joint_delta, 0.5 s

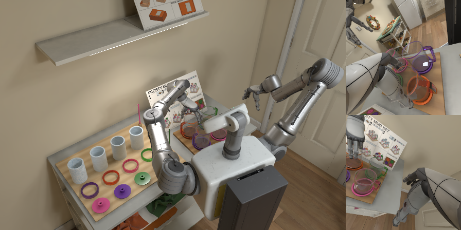R joints -3 146 -32 131 42 -2 92, 489 -465 269, 0 0 -100, 100 0 0, 104, tips 9 -10 133, 25 112 135, 7 113 135, -11 113 131. L joints 86 9 -64 51 116 -84 -77, 639 -147 138, 0 -2 -100, 67 74 -1, 99, tips 9 6 134, 26 -110 136, 8 -109 135, -11 -45 64. Torso joints 693. Base. Camera -547 536 1320, 69 -33 -64, -42 -91 1

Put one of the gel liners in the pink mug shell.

R500501501501500499500500 L515544520551511482540503t500502500i500498499m500500500r500502507 B500500500
